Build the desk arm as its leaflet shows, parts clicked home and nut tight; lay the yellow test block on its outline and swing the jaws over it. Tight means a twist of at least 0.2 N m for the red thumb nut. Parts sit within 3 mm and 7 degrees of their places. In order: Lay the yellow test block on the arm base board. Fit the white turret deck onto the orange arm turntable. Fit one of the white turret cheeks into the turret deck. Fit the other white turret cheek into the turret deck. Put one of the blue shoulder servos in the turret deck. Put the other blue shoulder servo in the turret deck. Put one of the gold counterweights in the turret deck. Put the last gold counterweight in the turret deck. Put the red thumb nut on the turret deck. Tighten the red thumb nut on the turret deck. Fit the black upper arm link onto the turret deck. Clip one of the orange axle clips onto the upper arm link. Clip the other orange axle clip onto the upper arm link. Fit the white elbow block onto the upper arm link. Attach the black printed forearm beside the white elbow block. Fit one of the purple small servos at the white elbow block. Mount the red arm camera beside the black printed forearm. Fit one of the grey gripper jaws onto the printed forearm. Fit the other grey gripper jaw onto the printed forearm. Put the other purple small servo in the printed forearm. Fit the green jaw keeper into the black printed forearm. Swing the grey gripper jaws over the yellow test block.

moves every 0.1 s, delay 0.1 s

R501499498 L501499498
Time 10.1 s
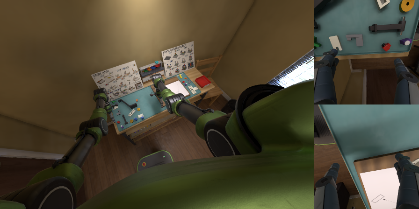C560 R506715386500600500467500594126t500425646i512574647m488574647e527629326 L402715350500600500533500406126t500575645i512426647m488426647e423629289

R506498503503500502500 L495496501503501500500
R514497510508499504500 L486491506507504500500
R528492516515498507500 L472484512512509501500
R541485518521496509500 L460477515518514502500
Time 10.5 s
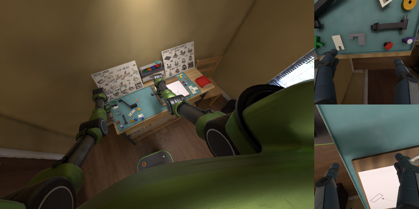C560 R508715388498600504466496594126t500425646i512574647m488574647e529630324 L400714351500600504531504405126t500575645i512426647m488426647e423630288

R551477517525495509500 L451470516522519504500
R559466508528492508500 L448463509524527506500
R563456499530489505500 L448457500524534509500
R565448487530484502500 L452453485522541514500
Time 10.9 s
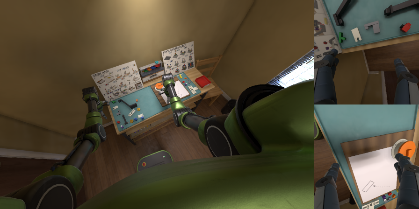C560 R523708394487595529463468587126t500425646i512574647m488574647e539642311 L385705357500596526510526404126t500575645i512426647m488426647e420634282

R564443478528479497500 L458450471518545518500
R561442471525472491500 L464448454512545522500
R557444468520465485500 L468447442506543524500
R551452472514460479500 L470448433501538525500
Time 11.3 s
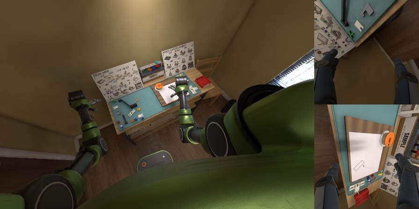C560 R544688388478582552440447559126t500425646i512574647m488574647e548653285 L370688347500589545455540420126t500575645i512426647m488426647e423646263

R545459478507457474500 L472449429498532525500
R544461486502456469500 L472449427495525525500
R545457492499458466500 L473450427493519523500
R547450493499464466500 L475451429492513522500
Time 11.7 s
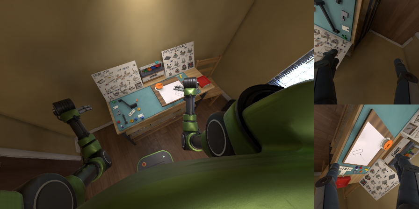C560 R558676383479586547408467520126t500425646i512574647m488574647e549654280 L361672326491589544425522438126t500575645i512426647m488426647e428652249

R547444491500472468500 L478453431492509520500
R541448489501481474500 L482460441493505516500
R532457489502488481500 L487468453495503512500
R520472492502493488500 L492480470496501507500
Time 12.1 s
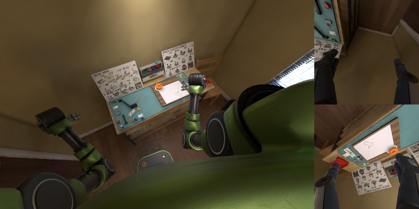C560 R571660380494590544400495495126t500425646i512574647m488574647e550654282 L354659307477589538417503444126t500575645i512426647m488426647e431654242

L496490485498501504500
L498496494
R501498499
hold
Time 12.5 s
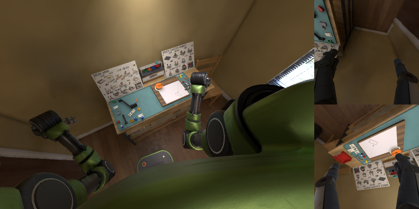C560 R574656380497589545400501492126t500425646i512574647m488574647e551654281 L353656303475589537417499445126t500575645i512426647m488426647e432654240

hold
hold
hold
hold
R500499498 L501499498
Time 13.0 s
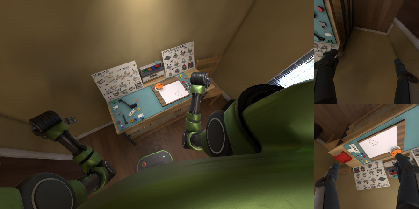C560 R574656379497589545400501492126t500425646i512574647m488574647e550654281 L353656303474589537417499444126t500575645i512426647m488426647e432654240

hold
hold
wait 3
B502496501
B505488503
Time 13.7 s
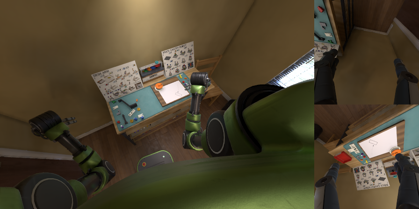C560 R574656379497589545400501492126t500425646i512574647m488574647e551654282 L353656303475589537417499444126t500575645i512426647m488426647e433654241

R502500500 B508478505
B511469507
B515461509
B519453511
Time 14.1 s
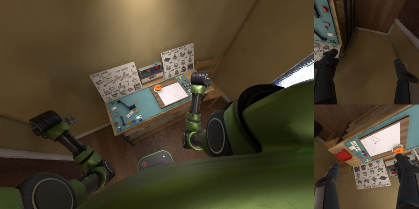C559 R575656380498589545400501492126t500425646i512574647m488574647e551654281 L354656303475589537417500445126t500575645i512426647m488426647e432654240

B521446512
B523441514
B524438515
B526436515
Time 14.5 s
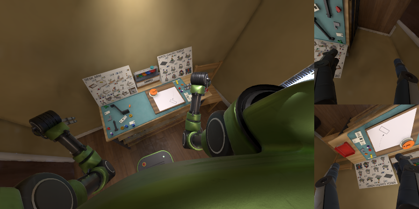C560 R574656380497589545400501492126t500425646i512574647m488574647e548654279 L353656303475589537417499445126t500575645i512426647m488426647e430654239

B526434515
B526434516
B525435515
B524439514
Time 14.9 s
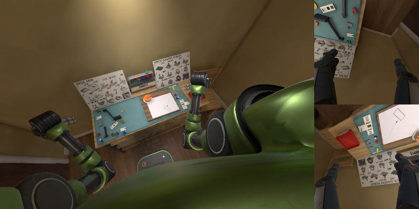C560 R574656379497589545400501492126t500425646i512574647m488574647e550654281 L353656303474589537417499444126t500575645i512426647m488426647e432654240

B522443513
B520449512
B517455511
B514463509
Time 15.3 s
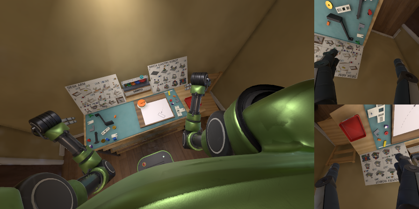C560 R573656379497589545400501492126t500425646i512574647m488574647e548654278 L353656302474589537417499444126t500575645i512426647m488426647e429654238

B511472507
B508482504
B504491502
hold
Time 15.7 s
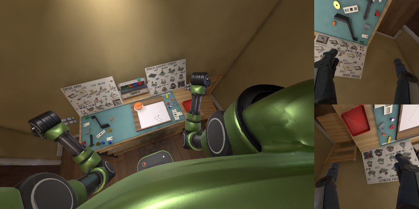C560 R573656378497589545400501492126t500425646i512574647m488574647e549654280 L352656302474589537417499444126t500575645i512426647m488426647e431654239

hold
hold
hold
hold
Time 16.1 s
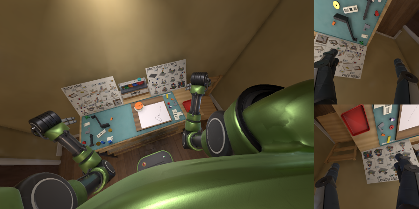C560 R574656379497589545400501492126t500425646i512574647m488574647e551654282 L354656303475589537417499444126t500575645i512426647m488426647e433654241

hold
R501503500e500503500 L501502499e500503500
R500510498e500511500 L500510498e500511500
R500519497e500520500 L500520497e500520500
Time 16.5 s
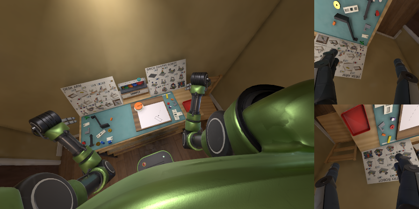C560 R574656379497589545400501492126t500425646i512574647m488574647e550654281 L353656302474589537417499445126t500575645i512426647m488426647e432654240

R500527498e500527499 L500528498e500527500
R500531499e500529499 L500532499e501529500
R500530500e500529500 L501530500e500529500
R501524499e500526502 L501523500e498526502
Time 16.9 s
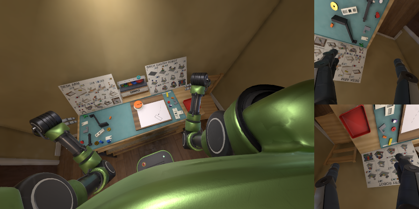C560 R574657379497589545400501492126t500425646i512574647m488574647e551653281 L353657303475589537417499445126t500575645i512426647m488426647e433653240

R501514499
hold
hold
hold
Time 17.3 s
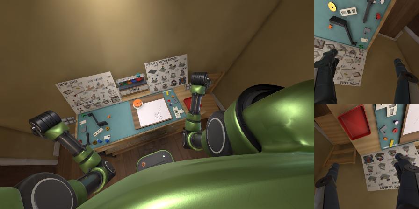C560 R574656379497589545400501492126t500425646i512574647m488574647e550654281 L353656302474589537417499444126t500575645i512426647m488426647e432654240

R492508504499500501500
R482517511497500501500t500504500i500496500m500496500
R467532521494500502500t500505500i500495500m500495500 L500500499
R455543529491500503500t500508500i500492500m500492500
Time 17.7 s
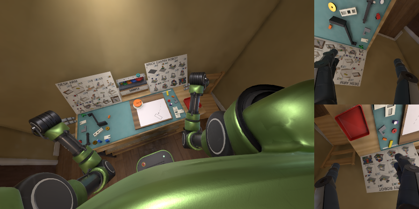C560 R570660382496590543400500492125t500429646i512570647m488570647e550654283 L353656303474589537417499444126t500575645i512426647m488426647e432654240

R446552534489500503500t500511500i500489500m500489500
R441555537487500502500t500511500i500489500m500489500 L500500499
R439557538486500501500t500511500i500489500m500489500
R439557538486500499500t500511500i500489500m500489500
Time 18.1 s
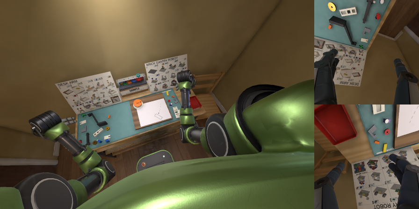C560 R555675392494594532400497492102t500440646i512559647m488559647e547652290 L353656303474589537417499444126t500575645i512426647m488426647e432654240

R439557538486500498500t500511500i500489500m500489500
R440557536488499497500t500511500i500489500m500489500
R448553531490499497500t500511500i500489500m500489500
R459548525493499497500t500511500i500489500m500489500
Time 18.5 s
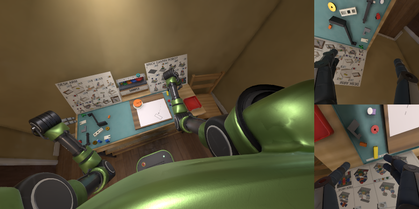C560 R534695404497599516400498492072t500455646i512544647m488544647e538643309 L353656302474589537417499444126t500575645i512426647m488426647e433654240

R475541516t500511500i500489500m500489500
R487534509t500512500i500488500m500488500
R495523503t500512500i500488500m500488500
Rt500509498i500493499m500493499
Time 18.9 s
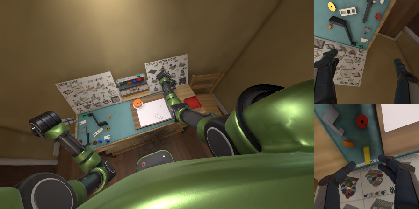C560 R528707409499599513400500492044t500469646i512530647m488530647e534638317 L353656302475589537417499444126t500575645i512426647m488426647e433654240

Rt500504499
R501501499t500508498i500494498m500494498
R501500499500500500500t500516495i500487497m500487497
Rt500503500i500498500m500498500
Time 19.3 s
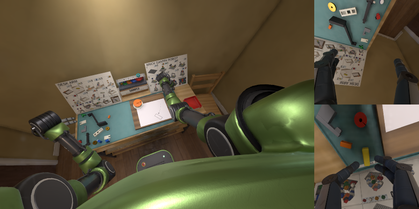C560 R527708409499599513400500492025t500480643i512522645m488522645e534637318 L353656302475589537417499444126t500575645i512426647m488426647e433654240

Rt500494502i500503501m500503501
R501500499t500492503i500504502m500504502
R501504500
R501509501
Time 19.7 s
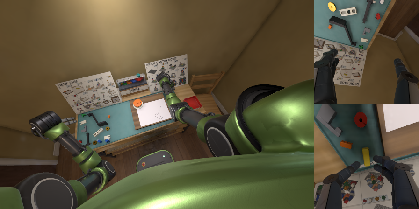C560 R528708409499599513400500492031t500476645i512524646m488524646e534637318 L353656302475589537417499444126t500575645i512426647m488426647e433654240

R501515502500499500500
R501519502
R500519502
R500516500
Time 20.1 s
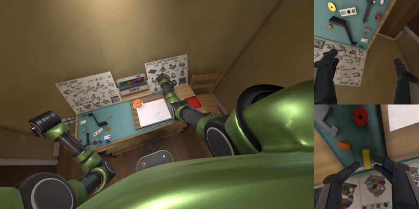C560 R528714410499599513400500491031t500476645i512523647m488523647e533635320 L353656302475589537417499444126t500575645i512426647m488426647e433654240

R500511499
R500505499
hold
hold
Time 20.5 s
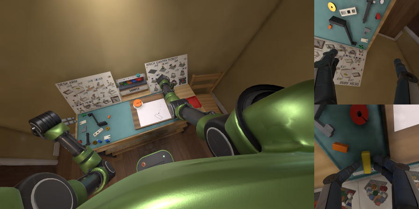C560 R527717410499599513400500491031t500476645i512523647m488523647e533634322 L353656302475589537417499444126t500575645i512426647m488426647e433654240

hold
Rt500508500i500495500m500495500
Rt500510500
Rt500505500i500495500m500495500
Rt500504500i500495500m500495500
Ri500495500m500495500
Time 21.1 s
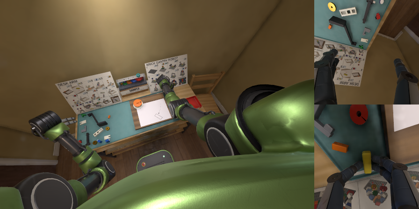C560 R527717410499599513400500491019t500483645i512520647m488519647e533634322 L353656302475589537417499444126t500575645i512426647m488426647e433654240

Rt500501500i500499500m500499500
Rt500506497i500495498m500496498
Rt500512494i500491496m500492496
Rt500515493i500488495m500488495
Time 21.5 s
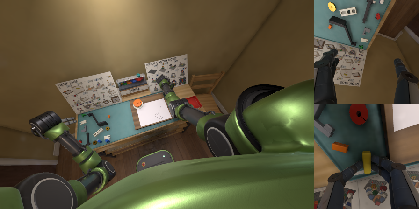C560 R527717410499599513400500491016t500484645i512518647m488517647e533634322 L353656302475589537417499444126t500575645i512426647m488426647e433654240

R501499499
Rt500513495i500488496
Rm500488496
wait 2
R501491499
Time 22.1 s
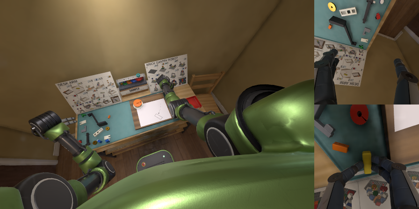C560 R528717410499599513400500491014t500486644i512517646m488516646e533634322 L353656302475589537417499444126t500575645i512426647m488426647e433654240

R500482498500499500500
R497473490500496500500
R493469479500492501500
R487470458499485502500
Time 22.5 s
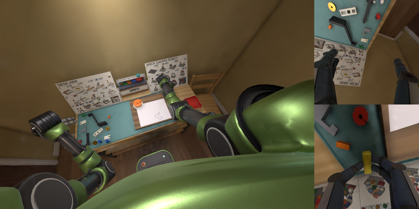C560 R527711408498599513401500488014t500486644i512517646m488516646e534638316 L353656302475589537417499444126t500575645i512426647m488426647e433654239

R481474440499478502500
R476481425499470502500
R473488417499465502500
R472494413499462501500
